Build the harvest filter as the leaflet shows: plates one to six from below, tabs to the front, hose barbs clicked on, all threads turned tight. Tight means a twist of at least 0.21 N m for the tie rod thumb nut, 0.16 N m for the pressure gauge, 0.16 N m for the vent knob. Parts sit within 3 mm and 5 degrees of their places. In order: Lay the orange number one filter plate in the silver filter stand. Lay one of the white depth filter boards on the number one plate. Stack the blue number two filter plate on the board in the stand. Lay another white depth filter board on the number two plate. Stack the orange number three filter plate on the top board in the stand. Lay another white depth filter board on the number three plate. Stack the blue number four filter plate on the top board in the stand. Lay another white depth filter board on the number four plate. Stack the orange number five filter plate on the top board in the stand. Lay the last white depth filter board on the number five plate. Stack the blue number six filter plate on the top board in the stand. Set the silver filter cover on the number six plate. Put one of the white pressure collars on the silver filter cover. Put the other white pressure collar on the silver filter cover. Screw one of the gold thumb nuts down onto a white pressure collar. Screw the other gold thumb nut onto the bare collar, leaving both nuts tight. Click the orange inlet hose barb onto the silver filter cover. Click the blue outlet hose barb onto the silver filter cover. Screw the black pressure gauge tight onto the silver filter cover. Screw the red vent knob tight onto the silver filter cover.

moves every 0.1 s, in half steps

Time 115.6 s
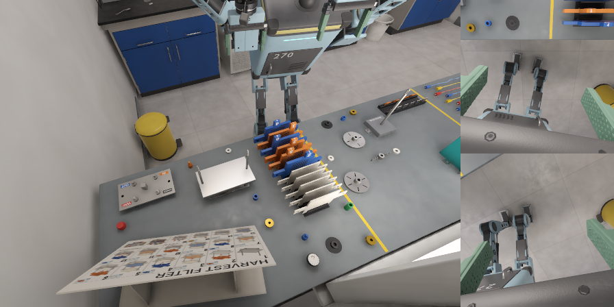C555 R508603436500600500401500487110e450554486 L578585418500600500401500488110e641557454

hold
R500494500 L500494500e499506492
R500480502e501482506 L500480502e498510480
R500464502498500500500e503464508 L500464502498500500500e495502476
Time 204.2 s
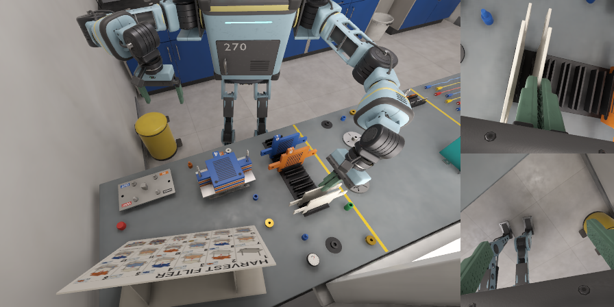C555 R436624396500600500400500504110e378584445 L565656325456589484466500594003e612603408

L500484500
L500454500
L498424500
L494404498
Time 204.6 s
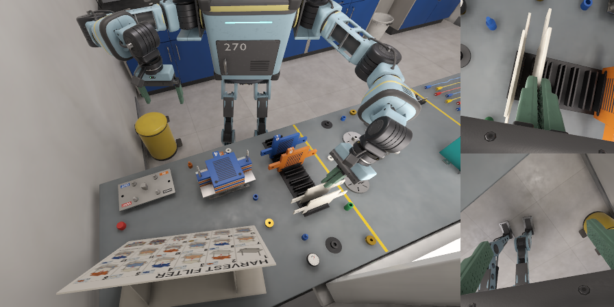C555 R436624396500600500400500504110e378584445 L565647325456588484466500594003e613599408

L490396498e496446494
L486396501498500500500e496444492
L474406507490500496500
L461426516478500491500
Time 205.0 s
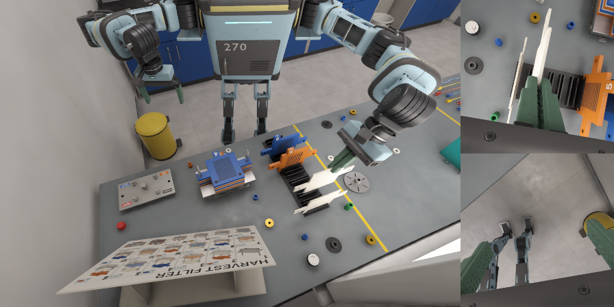C555 R436624396500600500400500504110e378584445 L562625325457589481466503594003e613589407

L451452524470500489500
L449478528467500487500
L449494528467500487500
L447498528465502487500
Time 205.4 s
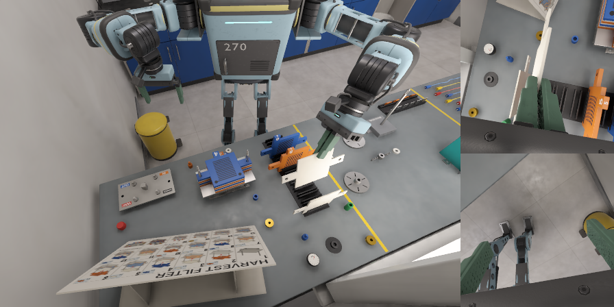C555 R436624396500600500400500504110e378584445 L551618331466585460467529590003e620586411

L447500528465502487500e510492508
L447500528465500487500
L447500528467500487500
L447504528467500487500
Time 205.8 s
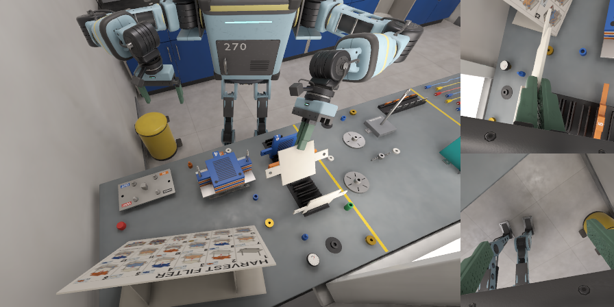C555 R436624396500600500400500504110e378584445 L539618338473574439472555579003e620585411

L447504526465500487500
L445506526465500487500
L441510527465500487500
L435514525465500485500
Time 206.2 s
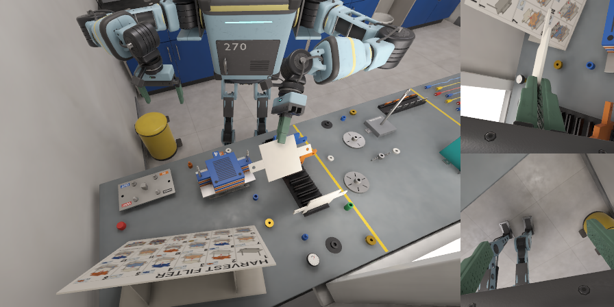C555 R436624396500600500400500504110e378584445 L527620344479558421478576561003e613588407

L425520525465500487500e431522469
L417526526465500487500e415526468
L411532526465500487500e403534470
L409538524467500487500e395538479
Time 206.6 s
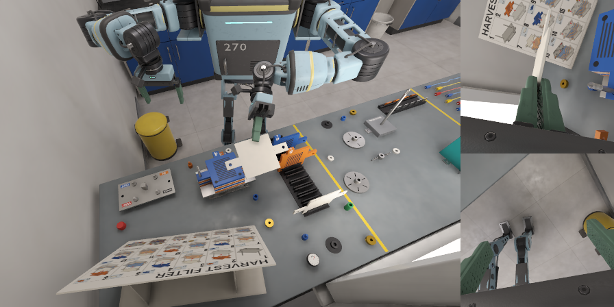C555 R436624396500600500400500504110e378584445 L509626350484537409486591539003e595594400

L411538522470500489500e393538487
L413538522472500489500e394538495
L423536519476500489500e404536502
L437524515480502493500e424526507
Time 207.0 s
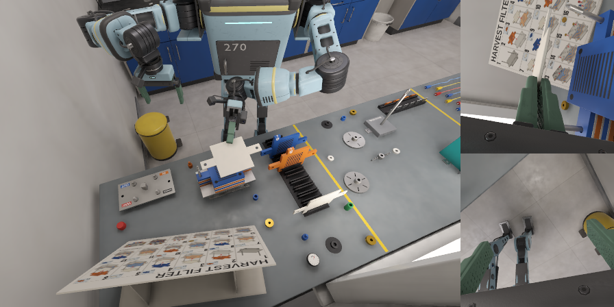C555 R436624396500600500400500504110e378584445 L490634355486517402493598518003e572603399

L458518510486502495500
hold
L498502500
hold
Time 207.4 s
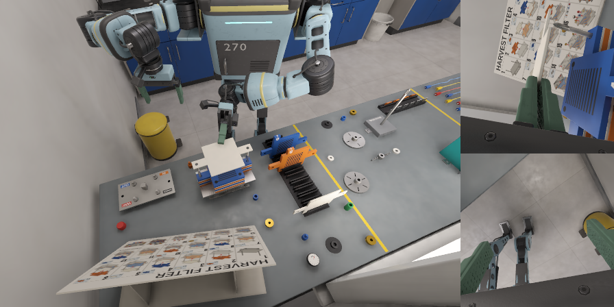C555 R436624396500600500400500504110e378584445 L485636356486511402496599512003e565605400

hold
L502508500
L502516498
L502518498
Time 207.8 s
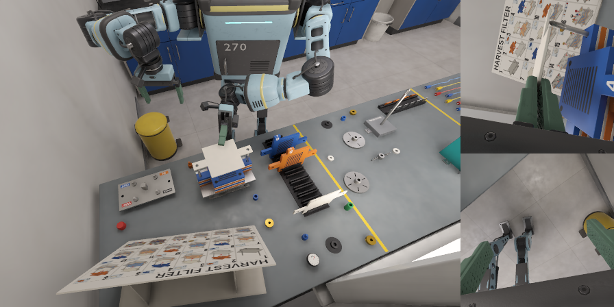C555 R436624396500600500400500504110e378584445 L485638356486512402496599512003e566606400

L500520500
L500532502502498500500
L500540502
L500544500e492520506
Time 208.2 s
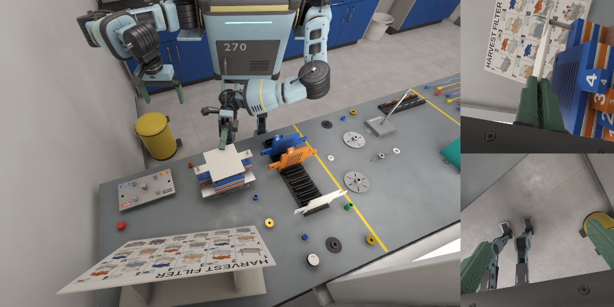C555 R436624396500600500400500504110e378584445 L485645356487512402496599513003e565610401

L500544500e492518506
L500536500
L500524500
L500512500
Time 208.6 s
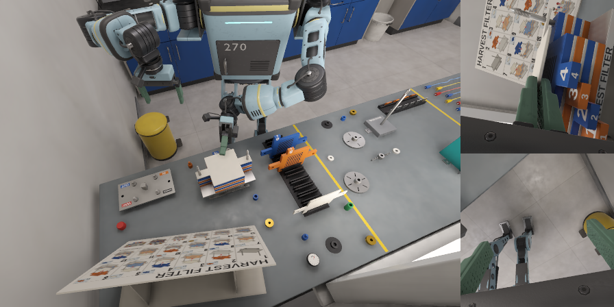C555 R436624396500600500400500504110e378584445 L485652356487512402495599513003e563614403

hold
hold
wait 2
L500500500500500500510
L500500500500500500506
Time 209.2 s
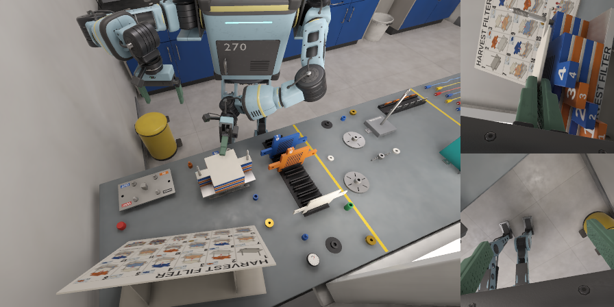C555 R436624396500600500400500504110e378584445 L485652356487512402495599513008e563614403

hold
hold
L496500508
L491500524
L493494534504502502500
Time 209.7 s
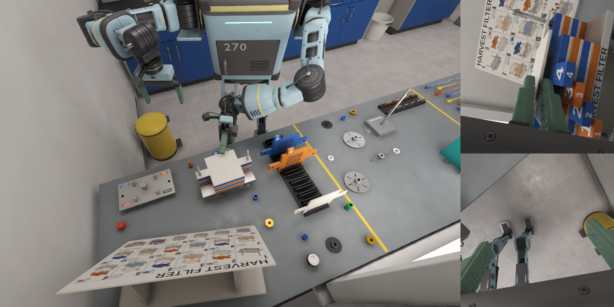C555 R436624396500600500400500504110e378584445 L484652358487512402495599513008e562615403

L503486532512502505500
L519476519520500509500
L530468509527500513500e549472486
L536464502531502515500
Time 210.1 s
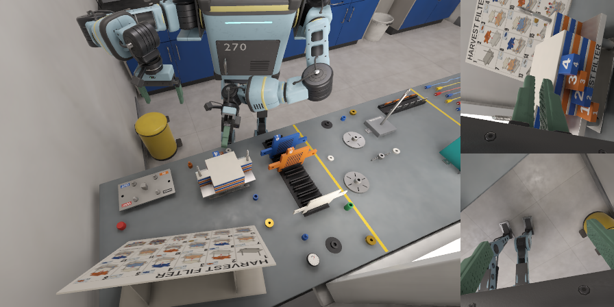C555 R436624396500600500400500504110e378584445 L488648363485526405489596527008e569612401

L538462502531502515500
L540462502531502513500
L538462502533502513500
L538464502533500515500
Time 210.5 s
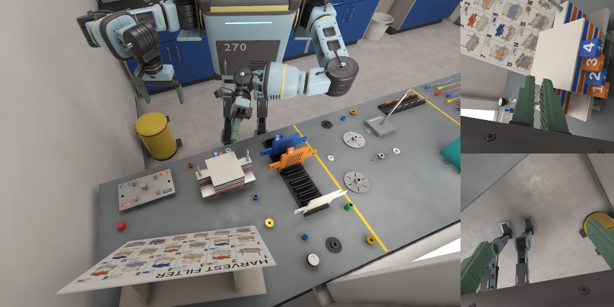C555 R436624396500600500400500504110e378584445 L496639364479546414481584550008e584606400

L542468500533500515500
L546474500533502513500e566474509
L548478498531502513500
L550484496531502515500
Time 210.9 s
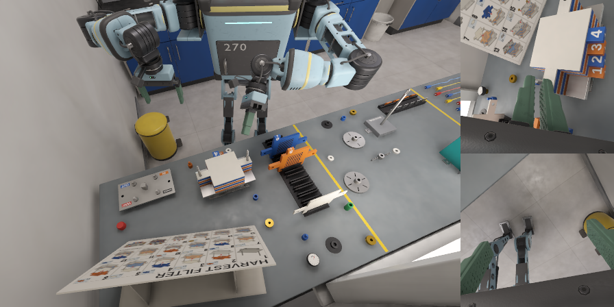C555 R436624396500600500400500504110e378584445 L506633364473563427473567569008e598601402

L554492494533502515500
L558498491533502515500
L562504489533502513500
L564508489533502513500
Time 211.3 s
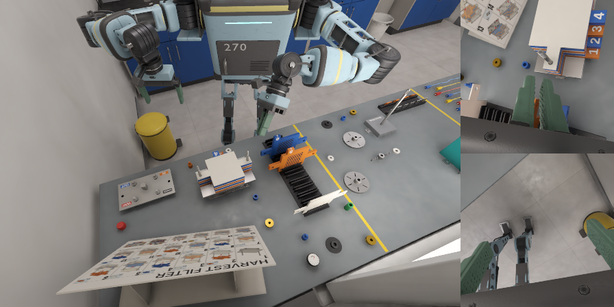C555 R436624396500600500400500504110e378584445 L519632362465576446469545583008e614600408

L564508489533500515500
L564508489533500515500
L564510489533502513500e543496530
L562514489531502513500
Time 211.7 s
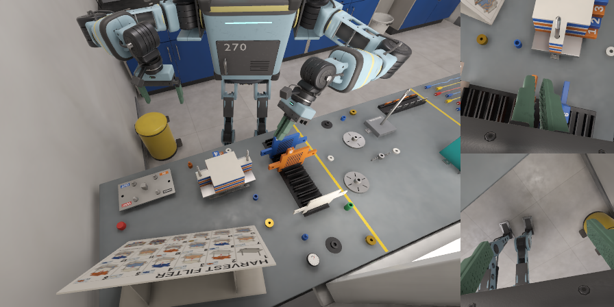C555 R436624396500600500400500504110e378584445 L533634360456583466466520592008e625600415

L560520489531502513500
L548534492524502511500
L528544497514500505500
L510538500
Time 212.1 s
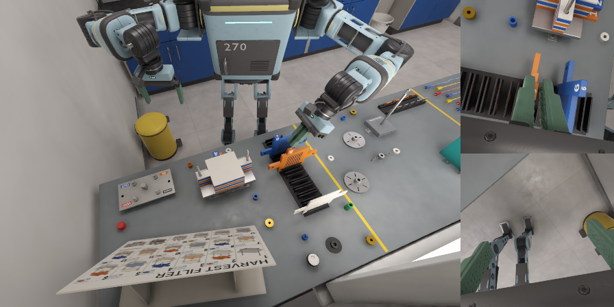C555 R436624396500600500400500504110e378584445 L543641358449584481466501594008e629603419

L502518500
L500504500500500500500
hold
hold
L500500500500500500514
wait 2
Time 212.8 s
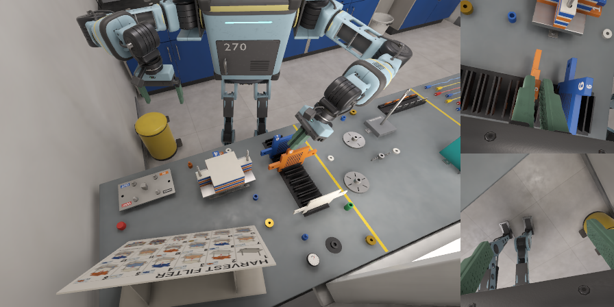C555 R436624396500600500400500504110e378584445 L543643358449584482466500594008e629605419

hold
hold
hold
hold
hold
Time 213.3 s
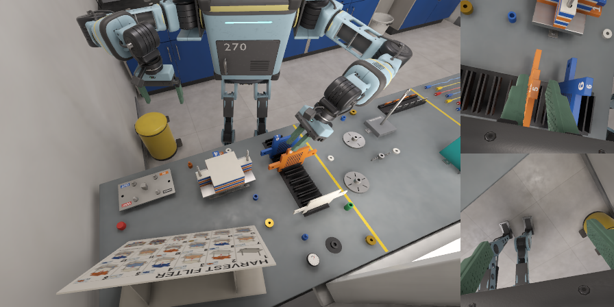C555 R436624396500600500400500504110e378584445 L543643358449584482466500594022e629605419

L500508500
L500522500
L500534500
L500538500
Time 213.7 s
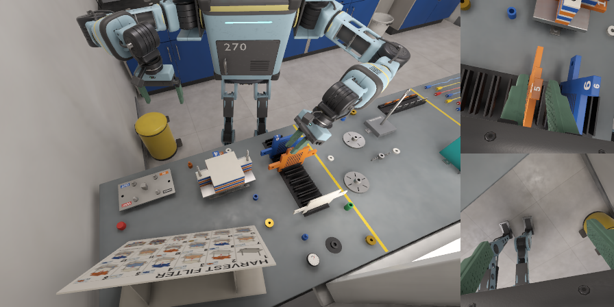C555 R436624396500600500400500504110e378584445 L543648358449584482466500594022e629606420

L500530502
hold
hold
L500500500
hold
